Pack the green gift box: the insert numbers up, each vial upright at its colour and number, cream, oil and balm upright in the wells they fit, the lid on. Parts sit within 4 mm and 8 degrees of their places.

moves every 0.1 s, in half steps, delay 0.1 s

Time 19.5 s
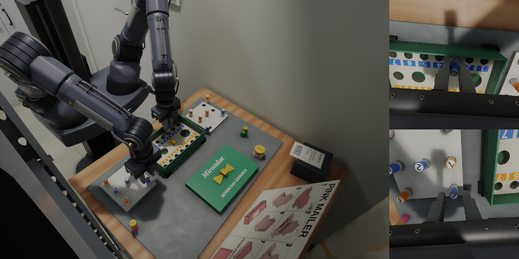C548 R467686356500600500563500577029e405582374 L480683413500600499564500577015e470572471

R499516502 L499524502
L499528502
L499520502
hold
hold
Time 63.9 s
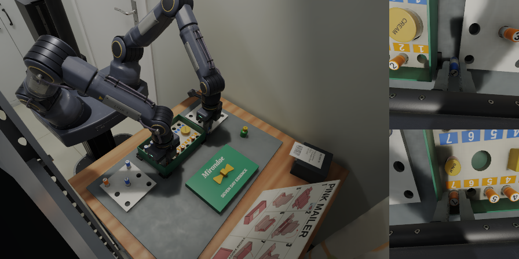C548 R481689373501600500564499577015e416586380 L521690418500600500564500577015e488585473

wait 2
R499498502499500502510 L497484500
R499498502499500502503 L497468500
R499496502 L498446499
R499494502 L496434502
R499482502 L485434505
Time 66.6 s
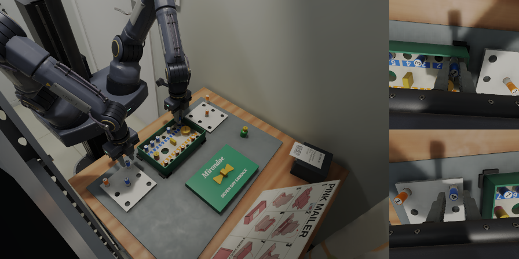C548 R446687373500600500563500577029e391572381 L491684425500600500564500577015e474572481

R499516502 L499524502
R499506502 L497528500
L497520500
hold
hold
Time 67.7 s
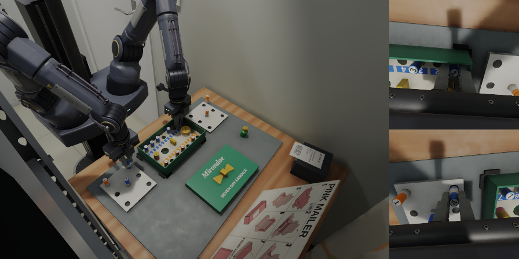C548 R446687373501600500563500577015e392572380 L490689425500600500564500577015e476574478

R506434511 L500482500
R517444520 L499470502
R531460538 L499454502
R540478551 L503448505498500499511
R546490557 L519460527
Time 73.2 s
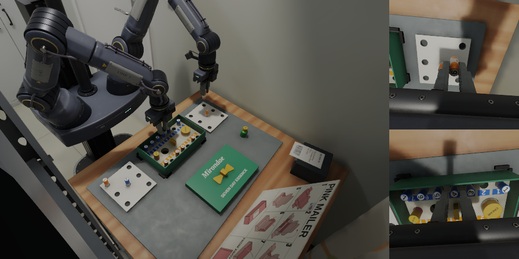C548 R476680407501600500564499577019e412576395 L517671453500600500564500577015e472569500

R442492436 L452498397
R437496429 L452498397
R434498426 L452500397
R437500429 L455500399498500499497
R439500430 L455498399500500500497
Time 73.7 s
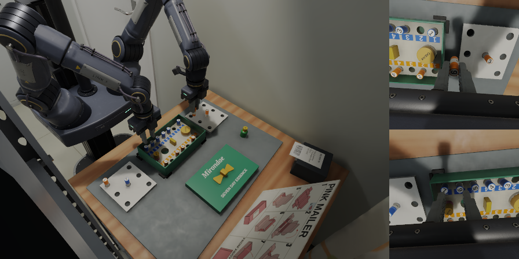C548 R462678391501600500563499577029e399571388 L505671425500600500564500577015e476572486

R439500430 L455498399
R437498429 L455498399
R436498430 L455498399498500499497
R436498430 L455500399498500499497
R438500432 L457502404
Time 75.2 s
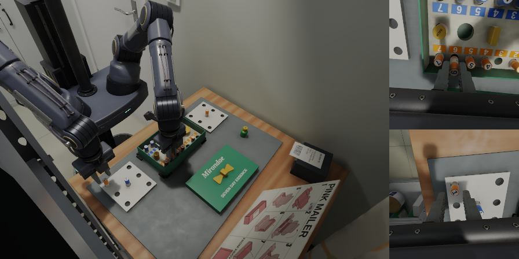C548 R431682354500600500563500577029e377570377 L486682378501600500564499577015e473588448

R500498503 L500498503500500500497
R502498504 L502498504500500500497
L502498504499500502497
L500498503499500502497
L500498503500500500497
hold
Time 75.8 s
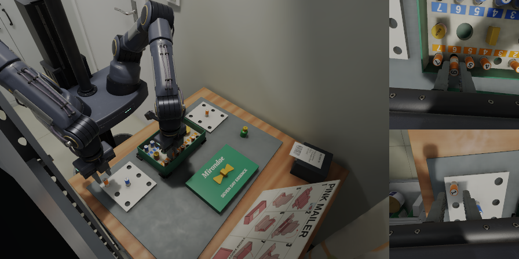C548 R431682354500600500563500577029e378570377 L487682379500600500564500577015e474588448

R499510502 L499502502
R499530502 L497506500
R499540502 L497510500500500500497
R500534503 L499514502500500500497
R500520503498500499483 L499520504
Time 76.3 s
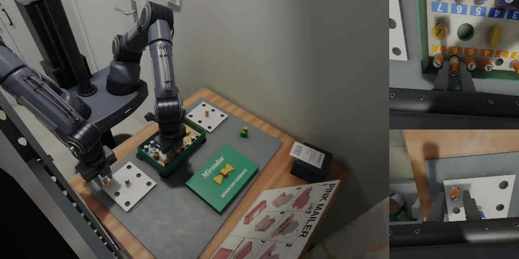C548 R431688354500600500563500577029e381572375 L486684378501600500564500577015e473589447

R500510503 L499528504500500500497
R499502502500500500500 L499524502500500500497
L499512502500500500497
hold
R500498503
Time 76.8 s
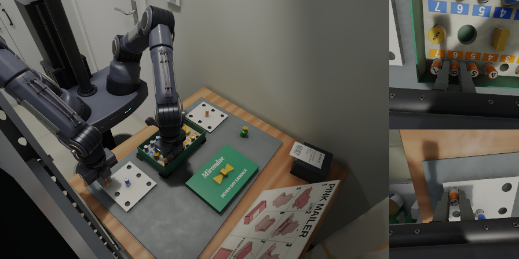C548 R431690354500600500564500577015e383573374 L486689379500600500564499577015e474591445

hold
R500498503500500500497
R500498503500500500497
R499498502500500500497 L500498503500500500497
R499498502500500500497 L500500503500500500497
L499500502499500502497
L499498502499500502497
hold
R502492501 L499498502498500499510
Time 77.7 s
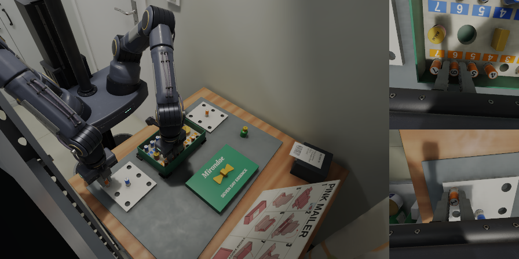C548 R431690354500600500564500577015e382573374 L486689379500600500564500577015e474591446

R500478503 L499498502498500499504
R499458502
R499438502 L500496503
R511428509 L500488503
R527430521 L500476503
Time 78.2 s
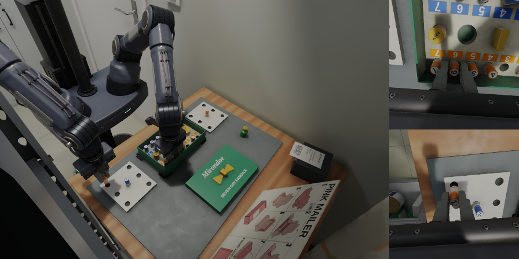C548 R431680354500600500564500577015e378570377 L486688379500600499564500577019e474590446

R549446535 L499462502
R570472548500500500500 L499448502
R581492556 L518452510500500500514
R584498558 L551470527e524496527
R583498560 L582490543
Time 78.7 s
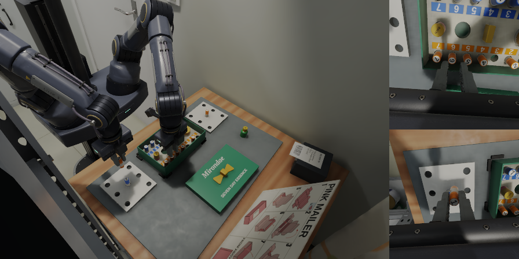C548 R447671365500600500564500577015e382569381 L489678380500600499564500577019e473587449

R583500560 L594498551
R583500560e564520506 L595498552
R583498557 L597498551
R583498557 L600498550
R583498557 L598498552
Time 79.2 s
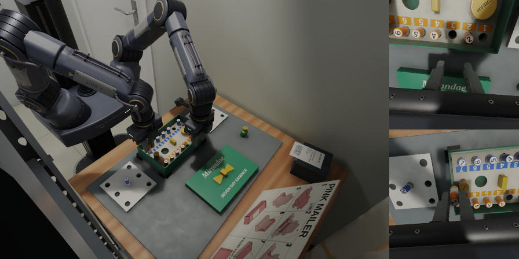C548 R467671378500600500564500577015e399573383 L511678391500600499564501577033e483588458

R584500558 L598498552
R584500558 L598500552
R584498558 L598500552
R581498556 L595498549
R581498556 L597498551501500498500
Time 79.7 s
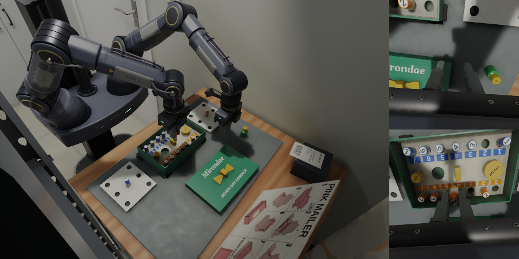C548 R489671394500600500564500577015e417581391 L537678405500600499564501577033e492594465

R580500557 L595502549
R573508551 L581508542
R561522543 L560518532
R538538526 L532518518
R515552510 L510508506
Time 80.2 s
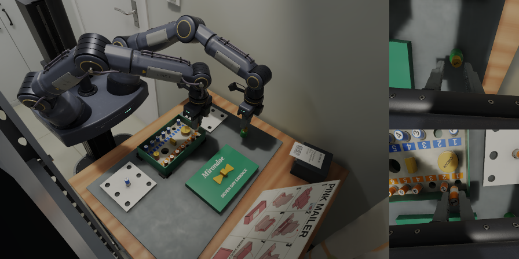C548 R509674408500600500564500577015e433594401 L559680417500600500564500577033e500605467

R502544501
R496522499
hold
hold
R497498500
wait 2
R496498499 L494498498
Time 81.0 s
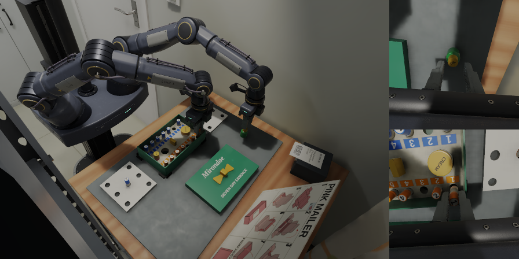C548 R511682409500600500564500577015e437599402 L561681418500600500564500577033e501606466

R494498498
hold
hold
hold
R497504500 L497516500
R497508500 L497534500
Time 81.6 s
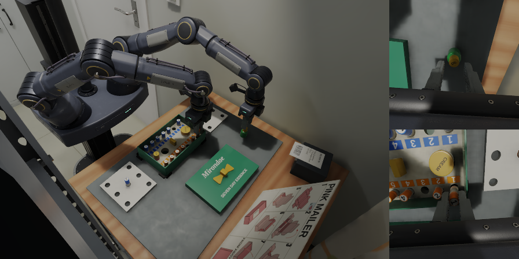C548 R511682409500600500564500577015e436599402 L561681417501600500564500577033e501606466

R498514499 L497538500
R498516499 L497526500500500500483
R497524500 L497512500
R497528500
R496520499
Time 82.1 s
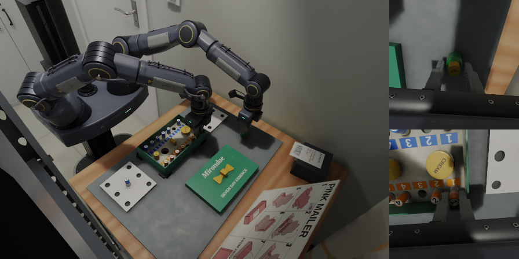C548 R511687409500600500564500577015e437600402 L561689417500600500564500577033e502609466

hold
hold
hold
L496498499500500500497
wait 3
R497498500500500500510 L497490500
R497498500500500500503 L497484500
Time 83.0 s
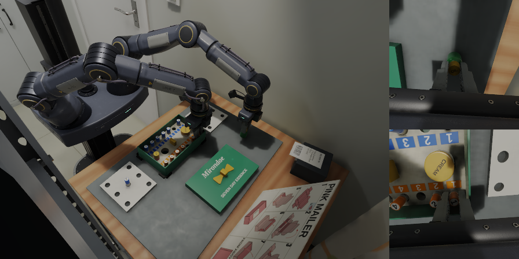C548 R511689409500600500564500577015e438601402 L561689417500600500564500577018e502609466

R497496500 L497480500
R497494500 L497480500
R497482500 L499472502
R497468500 L499464502
R497452500 L497458500
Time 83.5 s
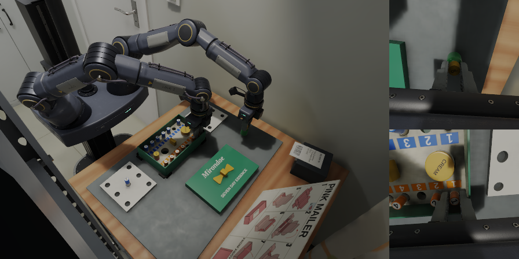C548 R511689409500600500564500577018e438601402 L561685417500600500564500577018e501608466

R493448496500500500511 L491458498
R473460479 L470450492
R451476459 L442442484
R433490443 L415458473e467442513
R427496438 L397482468e467448511
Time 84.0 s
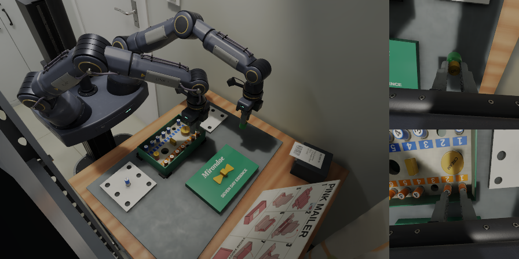C548 R508678406500600500563500577019e432593399 L557674416500600500564500577018e497599467

R422500437 L389496466
R424500438 L389498466
R425498440e445472457 L390498467
R424498435 L389500466
R422498437 L389498466
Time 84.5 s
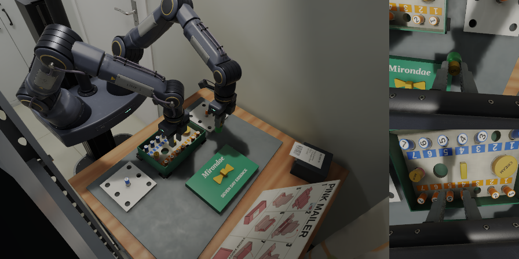C548 R487678388500600500564500577029e417583388 L528670406501600500564500577018e487586469

R425498440 L390498467
R424498438 L389498466
R425498440 L392498466
R427500438 L390498467
R424500438 L392502469
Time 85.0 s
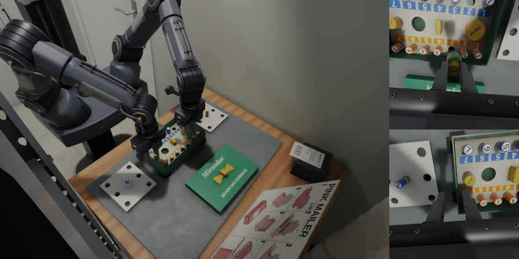C548 R468678371500600500564500577029e402577380 L500670397501600500564500577018e477580465

R427502441 L409514473
R430506443 L426530478
R449516458 L458544487
R470520476 L486552498
R487516491 L500536503
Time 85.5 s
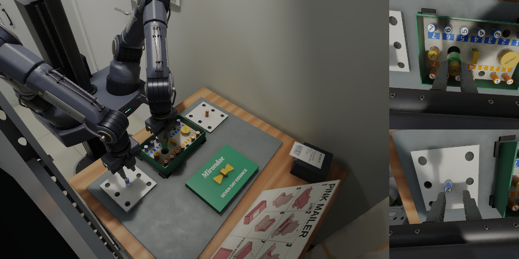C548 R450679356500600500564499577029e390574375 L478676390501600500564500577018e470579458

hold
L500498503
hold
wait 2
L500498503
R500498503
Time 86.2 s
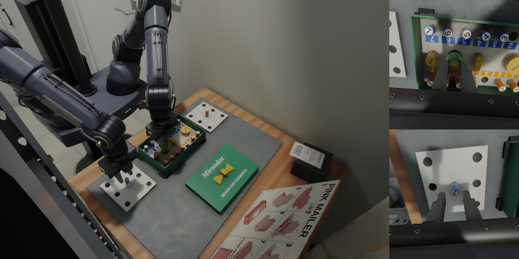C548 R449682355500600500564500577029e390575374 L478681390500600500564500577018e471580456

hold
L500498503
R500500503
hold
R500510503 L502502501
R499528502 L500506500
R499540502 L499512502
R499536502 L499514502
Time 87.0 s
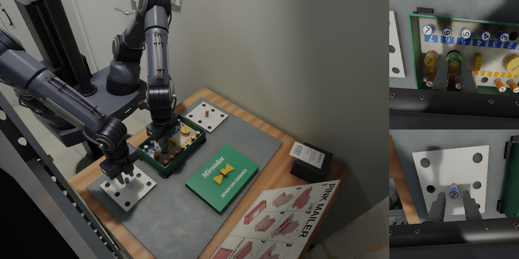C548 R449686355500600500564500577029e391576374 L479682390500600500564500577018e471581456

R499522502498500499483 L500520503
R499508502 L500528503e511514488
L497526503e511514491
hold
hold
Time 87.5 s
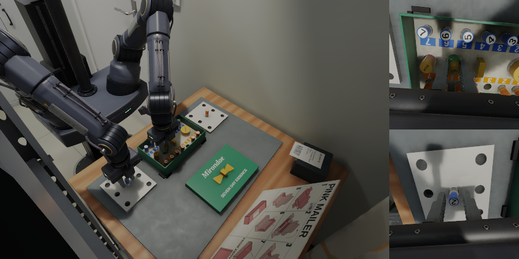C548 R449690355500600500564500577024e394578372 L479688390500600500564500577018e473583454

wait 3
R500500500500500500496
hold
R499498502
hold
R499494502 L500500503500500500505
R499486502
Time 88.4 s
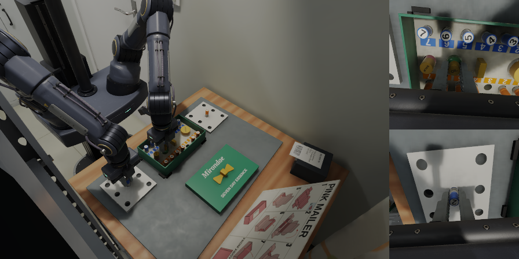C548 R449690355500600500564500577015e394578372 L479688390500600500564500577018e473583454

R500474503 L499498502
R500466503 L499496502
R499460502 L499488502
R499454502 L500476500
R507446514 L500462500
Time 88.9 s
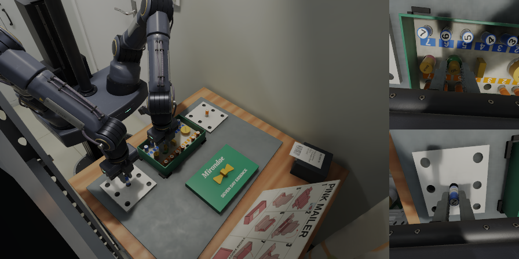C548 R449684355500600500564500577015e391575374 L479687390500600500564500577023e473583454

R521438537 L499448502
R537448564 L511452518498500499505
R548472588 L535472545
R554494596 L555494567
R557500598 L563502577
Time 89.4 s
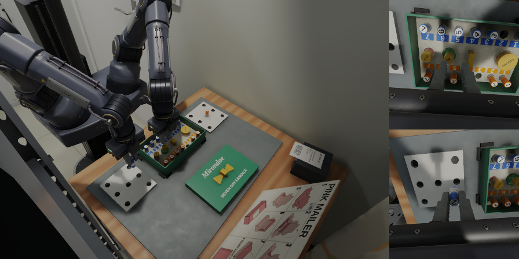C548 R456671367500600500564500577015e390572380 L482677394501600499564500577028e472578461

R556498600 L565502581
R555498601 L566500585
R557498601 L568498584
R557500598 L565500581
R557500598 L565500581
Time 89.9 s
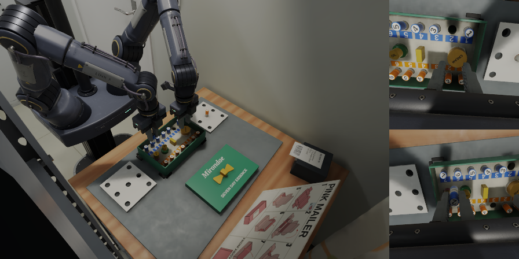C548 R469671390500600500564500577015e403573389 L497677413501600499564500577028e477575477

R554498599501500498500 L565500581
R550506589e553524533 L566500579
R542522577 L565502581502500501500
R529540552 L555510567
R513552525 L538520547
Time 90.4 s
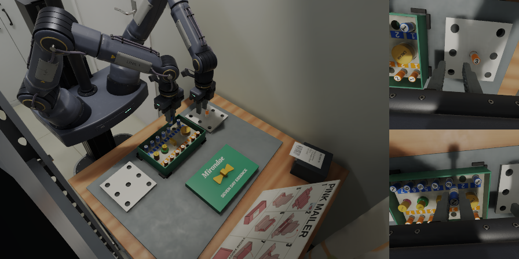C548 R484674417500600500564500577015e417578400 L516678436500600499564500577028e479574489

R500546503 L519520527
R495524496 L505510510
hold
R497498500
hold
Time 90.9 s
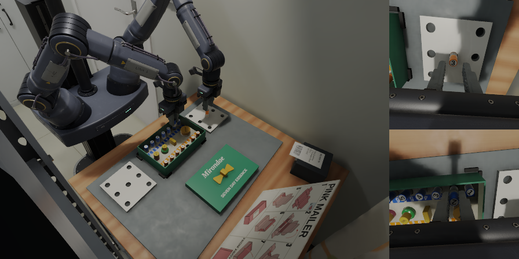C548 R486682420500600500564500577015e422582401 L522682443500600500564500577028e482576492

hold
hold
R497498497 L494498498
hold
R496498499
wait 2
R496504499 L498518499
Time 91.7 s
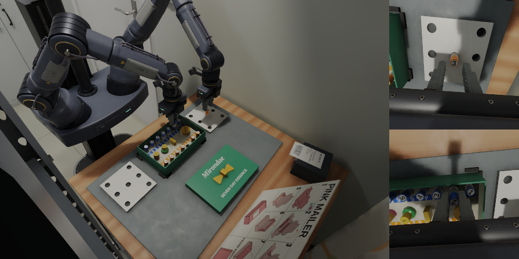C548 R486682420500600500564500577015e422581401 L522682443500600500564500577028e481576491

R496510499 L498538499
R497514497 L499542502
R498516499 L499528502500500500483
R497522500500500500500 L497514500
R497528500 L497504500
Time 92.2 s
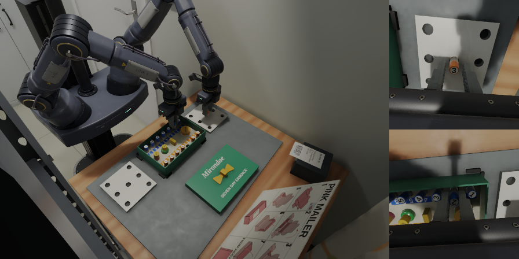C548 R486685419500600500564500577015e423582401 L522689443500600500564500577028e485579489

R497520500
hold
hold
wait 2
R497498500500500500510 L497486500
R497498500500500500504 L497468500
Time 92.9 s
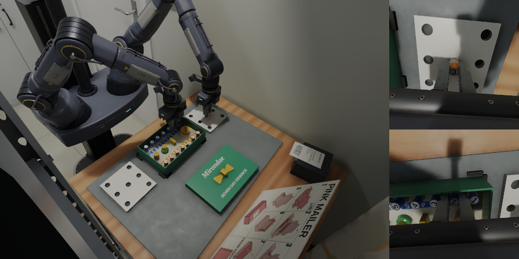C548 R486689419500600500564500577015e424584401 L522690443500600500564500577015e485579489

R497496500 L497446500
R497494500 L497430497
R498482499 L492432488
R498470499 L487444475
R498454499 L479462460
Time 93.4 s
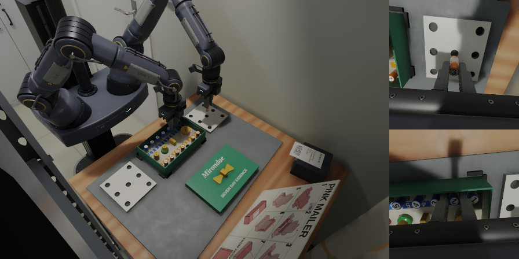C548 R485688419500600500564500577019e424584401 L522678443500600500564500577015e480574492

R493446496 L473476446e502502480
R475452470 L468488437e507506471
R452468442 L468496434
R434480418 L466500433
R431484412 L468498434
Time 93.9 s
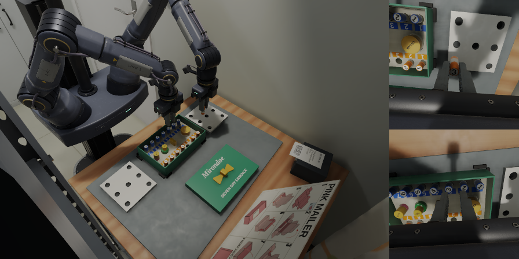C548 R483677415500600500564500577019e415577398 L516671430500600500564500577015e479574487

R429484408 L468498434498500499500
R429484408 L469498435
R429486411 L469500438
R429486414 L469500438
R429484411 L469502435
